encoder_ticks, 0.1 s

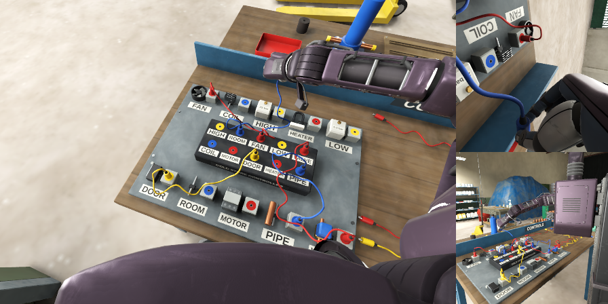R joints 86 48 -102 106 38 -46 -2, 588 -151 182, 60 -40 -69, 40 90 -16, 4, tips 13 28 104, 14 51 105, 6 38 53, -8 35 47, -18 35 43. Torso joints 726. Base. Head 0 62. Camera 116 -3 608, 47 0 -88, 0 -100 0
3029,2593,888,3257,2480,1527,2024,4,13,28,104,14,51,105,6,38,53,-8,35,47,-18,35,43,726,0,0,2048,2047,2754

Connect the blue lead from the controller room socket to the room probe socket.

3016,2595,916,3340,2483,1450,2112,0,15,38,101,15,40,101,6,38,53,-8,35,47,-18,34,44,726,0,0,2048,2049,2753
